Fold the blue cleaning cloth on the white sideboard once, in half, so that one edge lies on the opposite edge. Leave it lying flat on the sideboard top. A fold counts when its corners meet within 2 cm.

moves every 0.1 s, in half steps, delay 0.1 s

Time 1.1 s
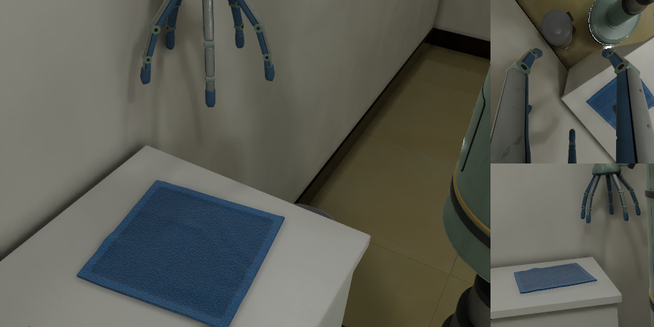C538 R492609452500600500449500414182t500400692i595469692m559581692r441581692l405469692e526493439

hold
R498506478500516500500
R492514444500538500500
R486520419500552500500
R482520413500558500500
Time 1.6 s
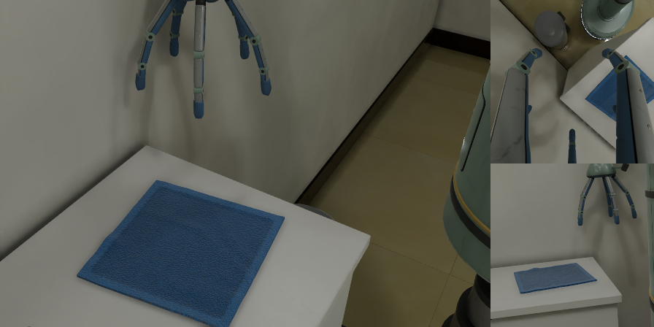C538 R491611444500600500434500425182t500400692i595469692m559581692r441581692l405469692e525494435

R485514438500544500500
R493506471
R498500494499504502500
hold
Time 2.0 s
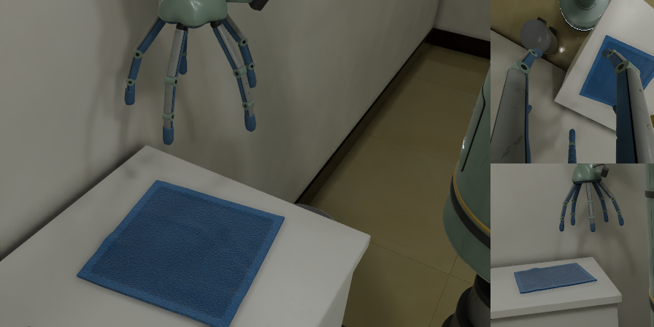C538 R489614433500600501418501443182t500400692i595469692m559581692r441581692l405469692e522496424

hold
Ri504499499l496499499
Ri515495493l485495493
Ri527491486l473491486
Ri535489479l465489479
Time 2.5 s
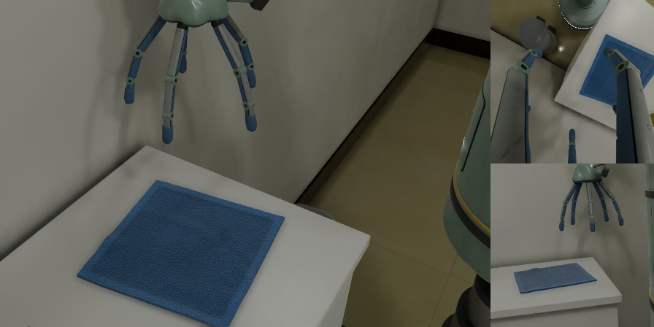C538 R489614433500600500418500443182t500400691i600467690m559581692r441581692l400467690e523496425

Ri526492483l474492483
Ri515495488l485495488
hold
hold
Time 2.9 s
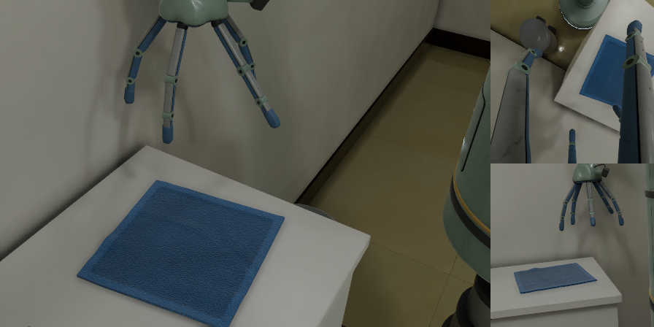C538 R489614433500600500418500443182t500400692i636456668m559581692r441581692l364456668e523496425

R499502498
R495502489500506500500t500506500m497495500r503495500
R489504478500514500500t500512500m493491500r507491500
R485506471500518500500t500511500m493491500r507491500
R482506468500520500500t500509500m494491500r506491500
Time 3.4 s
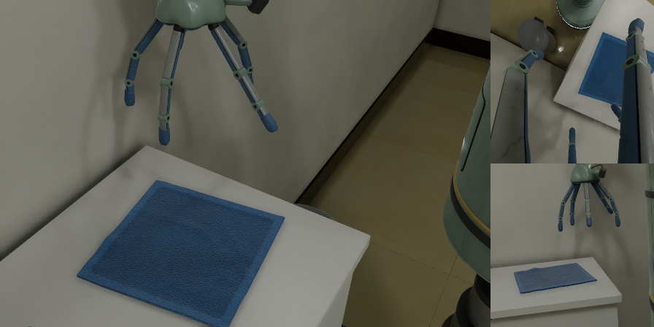C538 R488614431500600500415500447174t500407692i637456667m555575692r445575692l364456667e522496423

R481508464500522500500t500506500m494491500r506491500
R480512460500524500500t500505500m494491500r506491500
R477514459498526501500t500506500m494491500r506491500
R475514457498528501500t500507500m494491500r506491500
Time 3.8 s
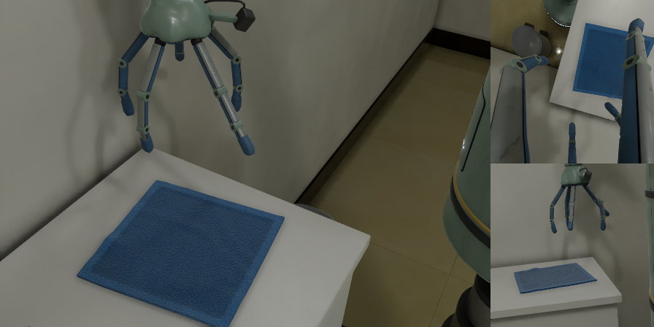C538 R483616422500600501407500464145t500418692i637456667m545562692r455562692l364456667e518500416

R475516457500528500500t500508500m494491500r506491500
R474518456500528500500t500508500m493491500r507491500
R470520457498530501500t500508500m493491500r507491500
R469524459499530502500t500508500m493491500r507491500
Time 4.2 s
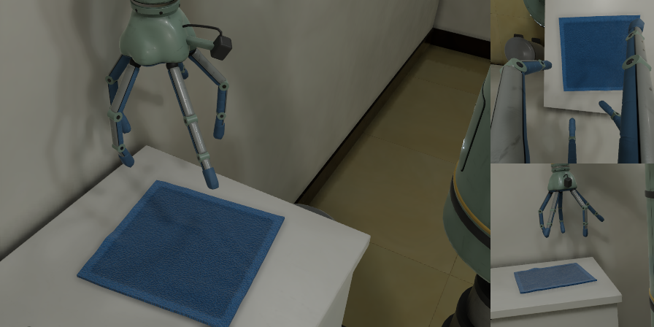C538 R478619414501600501402501482123t500427692i637456667m538552692r462552692l364456667e516505412

R472528462501530502500t500509500m493491500r507491500
R471528465501530502500t500509500m493490500r507490500
R471532471498530501500t500510500m493490500r507490500
R468534476498528501500t500509500m493490500r507490500
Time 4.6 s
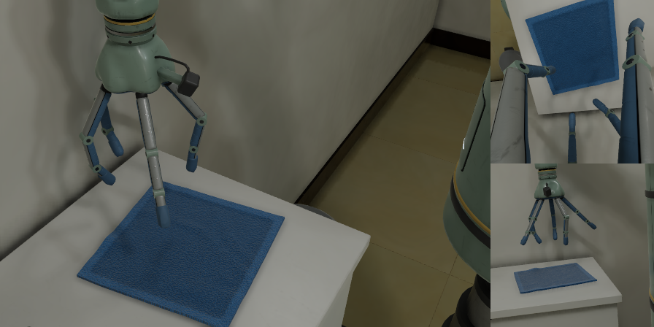C538 R471626405501600501400501507092t500440692i637456667m528539692r472539692l364456667e511515407

R473536481498526501500t500510500m493490500r507490500
R475538487501524502500t500512500m493490500r507490500
R479536494501524502500t500512500m493490500r507490500
R479534498501522502500t500512500m497495500r503495500
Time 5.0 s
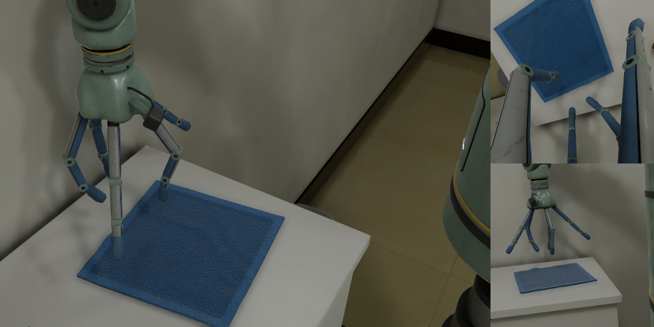C538 R466632402501600500403501524066t500452692i637456667m520528692r480528692l364456667e507523407

R482530503501518502500t500513500m497496500r503496500
R488526502499514502500t500513500
R492512500499508502500t500504499m496495499r504495499
Rt500514495i498501501m491488495r509488495l502501501
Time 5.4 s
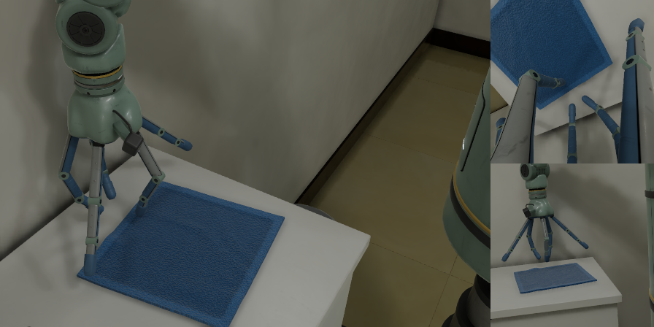C538 R462639402500600500407500537043t500469692i637456667m516522692r484522692l364456667e505532407

Rt500504499i502499498m499498499r501498499l498499498
Rt500501501i504499496m503505501r497505501l496499496
R501502502i505498495l495498495
R500510500i503499497l497499497
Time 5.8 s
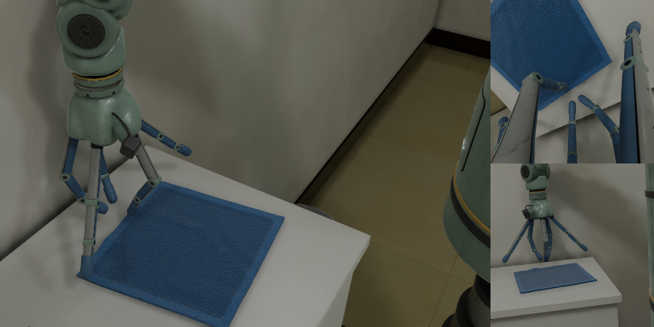C538 R462640402500600500408500539035t500475691i636456668m514519691r486519691l364456668e505532407

R498516501i504499496l496499496
R498520501
R500522500
R502522499
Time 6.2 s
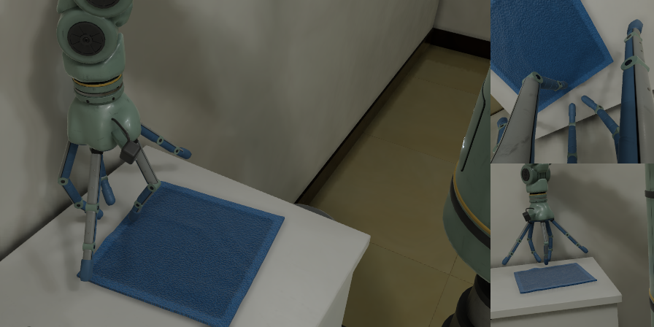C538 R461642402500600500408500539039t500474691i636456668m515521691r485521691l364456668e505535407

R500520500
R498516501
R498512501
hold
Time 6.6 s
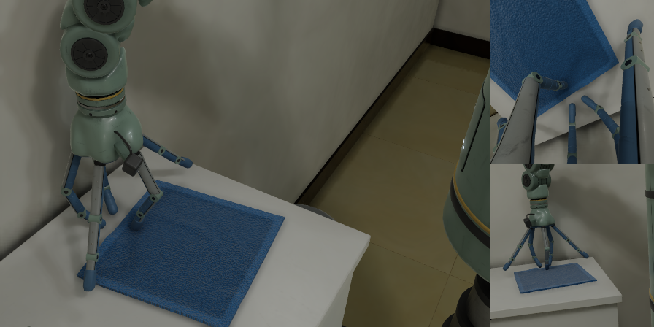C538 R462646402500600500408500539039t500474691i636456668m515521691r485521691l364456668e505539407

Rt500499501
hold
hold
R500508500t500503501i503499497m498497500r502497500l497499497
R500510500t500506501m496494500r504494500
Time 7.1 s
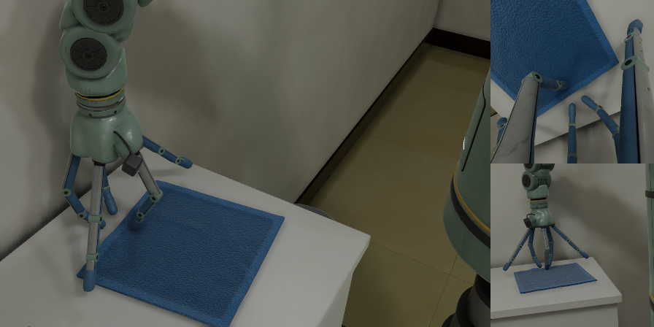C538 R462646402500600499408501538039t500474691i636456668m515521691r485521691l364456668e505539408

Rt500499501m500499500r500499500
Rt500508498i501500499m495493498r505493498l499500499
Rt500498501i503499497m499499500r501499500l497499497
Rt500497502m498497501r502497501
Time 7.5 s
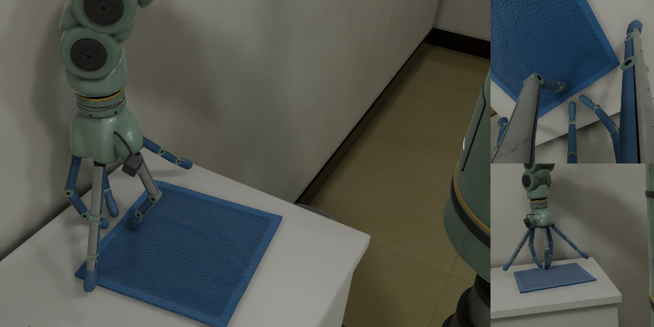C538 R462647402500600499408501539024t500481689i634456669m511515690r489514690l366456669e505539408

Rt500498502m500500501r500500501
Rt500513496i500500499m492489496r508490496l500500499
Rt500527488i496501504m485479489r515479489l504501503
Rt500533483i492503506m482475485r518475485l508502506
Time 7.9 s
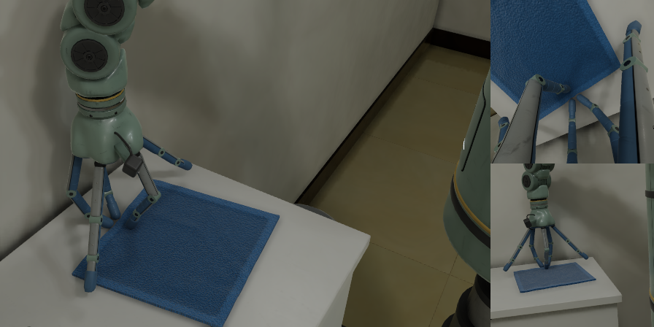C538 R462647402500600500408500539010t500488687i633457671m506509689r494509689l368457671e505539408

Rt500523489i492502506m487482490r513482490l506502505
Ri491503507m487482490l504501503
Rt500523488i491503507m486481489r514481489l501500501
Rt500524487i491503506m486480488r514480488l502501501
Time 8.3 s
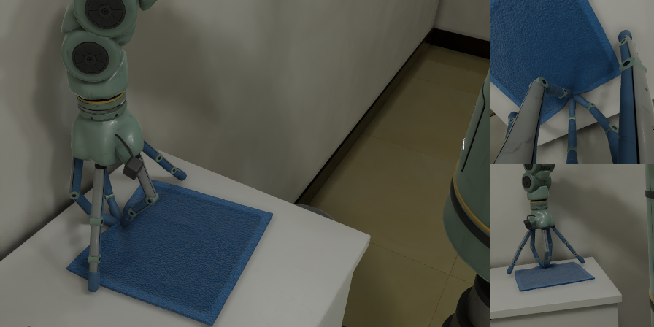C538 R462647402500600500408500539001t500493686i623460679m504506688r496506688l379461680e505540407

Rt500525487i495501503
Ri497501502l501500501
Ri496501502l505502503
hold
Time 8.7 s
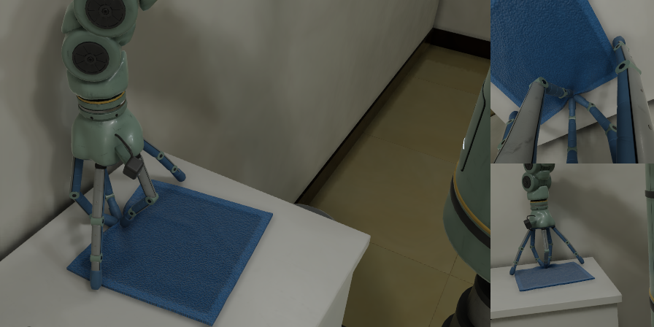C538 R462647402500600500408500539001t500493686i615463684m504506688r496506688l382462682e505539407

Rl503501502
Ri496501502l504501502
R500500500i496501502
R504488499i496501502l502501501
R508472498500502500500i497501501m485480488r515480488l503501501
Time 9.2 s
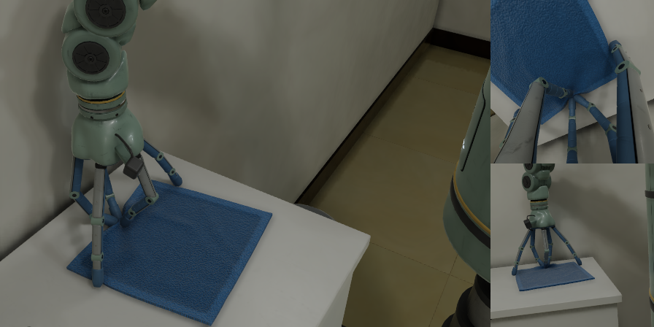C538 R462647402500600500408500539001t500493686i608465687m504506688r496506688l389464686e505538407

R515462493i497501501
R524462489i497501501l503501501
R535466483502500499500i496501501l504501502
R544470479503500503500r515479487l505502502
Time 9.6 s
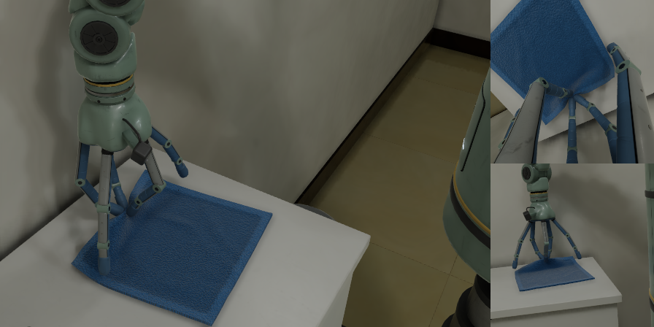C538 R466640400499600500408499539001t500493686i605466688m504506688r496506688l392465687e506530406

R554480478504498505500
R560488476502500508500l503501501
R563494473505500509500
R565500472506500513500m485479487
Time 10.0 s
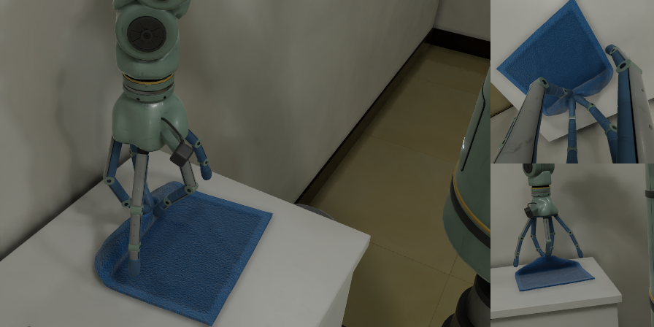C538 R479636395493600503408492539001t500493686i602467689m504506688r496506688l397467689e516515395

R563506473507500515500
R560510476507500515500
R560516476508500512500
R553516476505500511500t500525487
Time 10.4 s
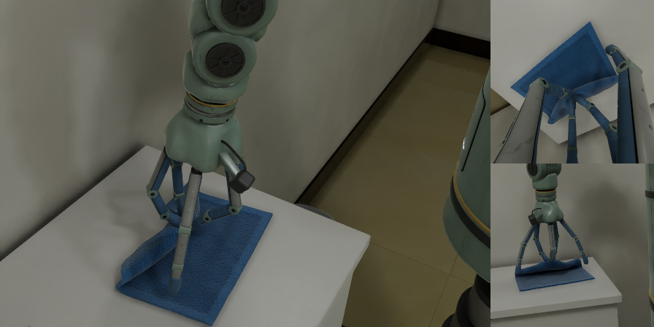C538 R490637390483598506410482538001t500493686i602467689m504506688r496506688l397467689e523512385

R550516479504500507500
R547518482504500505500
R537516483504500505500
R532516488
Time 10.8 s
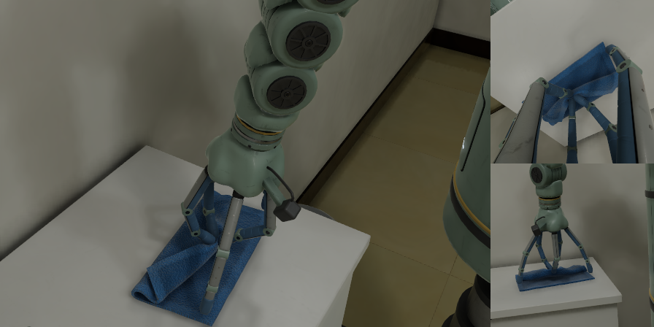C538 R499641386477597509411475538001t500493686i602467689m504506688r496506688l397467689e530513375

R517510493
R506504498500500500500
hold
R500500500
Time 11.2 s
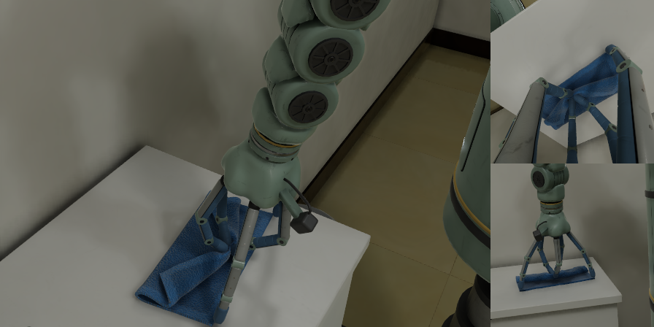C538 R503642385476597510411474538001t500493686i602467689m504506688r496506688l397467689e532515371

Ri501500500m485479487l499500500
Rt500517492i510497496m490486492r510486492l491497495
Rt500501500i524492486m499499499r501499499l477493487
Rt500489505i526492484m506508503r494508503l474492484
Rt500487505i522493485m507510503r493510503l481494487
Rt500488505i514495488m507509503r493509503l485495488
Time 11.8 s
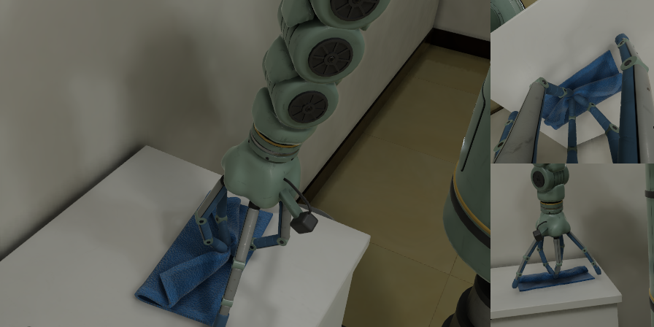C538 R503642385476597510411474538006t500491688i624460677m506508689r494508689l376460678e532515371

Rt500497501m503504501r497504501
Ri504499496m500501500
R502500499r501499500
R509502495498500494500
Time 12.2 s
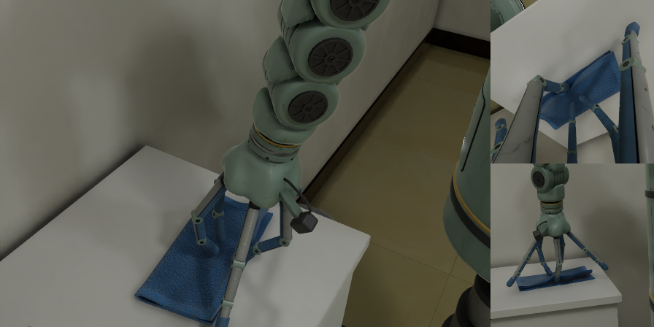C538 R503642385476597510411474538027t500481692i634457670m512516692r488516692l363455667e532515371

R519504492495500489500i505498495
R526504490493500485500
R530504487493500483500
R525502486493500483500
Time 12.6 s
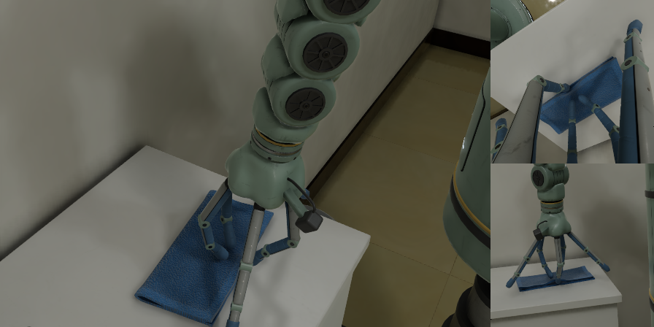C538 R507643383483598507410481538026t500481692i636456668m511516692r489515692l363455667e531515374

R524496489494500487500
R522472491496500493500
R521444492499500496500
R513420494
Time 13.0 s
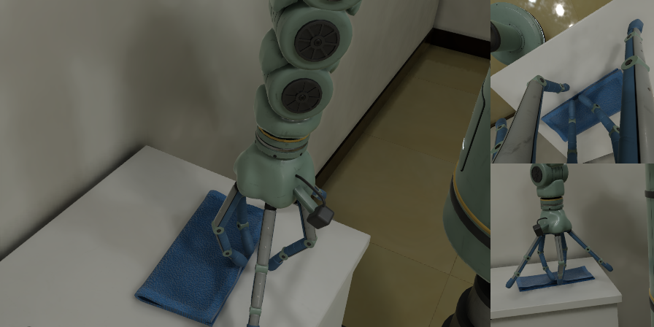C538 R512641381491600504408490539025t500481692i636456668m511516692r489515692l363455667e530511376

R508406498
R506412500
R502426499
R500456500
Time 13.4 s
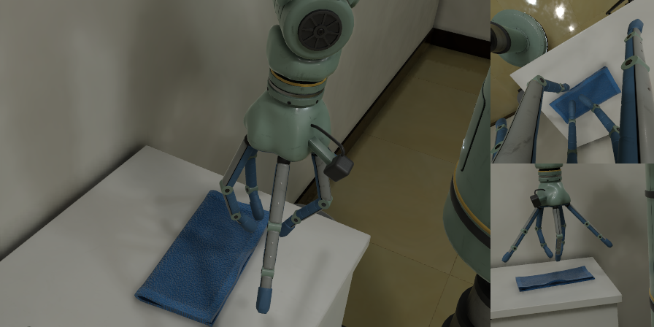C538 R515623380491600503408490539025t500481692i636456668m511516692r489515692l363455667e538495377

hold
R501500502
hold
hold
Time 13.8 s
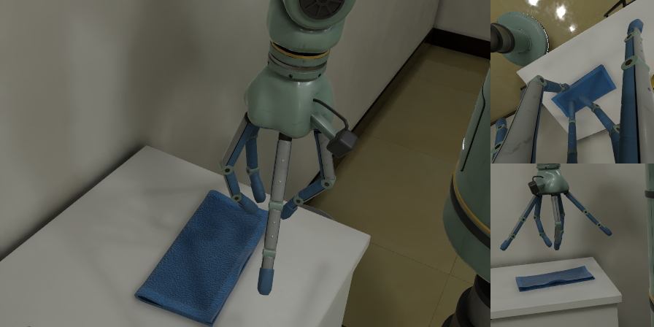C538 R514618380492600504408491539025t500481692i636456668m511516692r489515692l363455667e541490377

hold
hold
hold
hold
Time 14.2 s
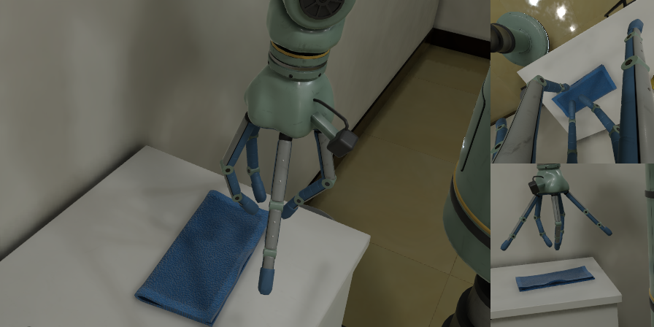C538 R515618380492600504408491539025t500481692i636456668m511516692r489515692l363455667e541490377

hold
hold
hold
hold
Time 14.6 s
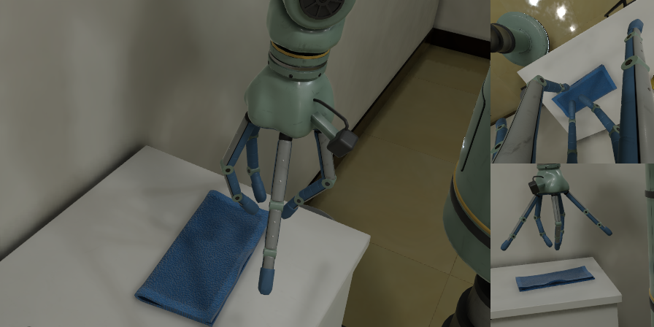C538 R515618380492600504408491539025t500481692i636456668m511516692r489515692l363455667e541490377

done
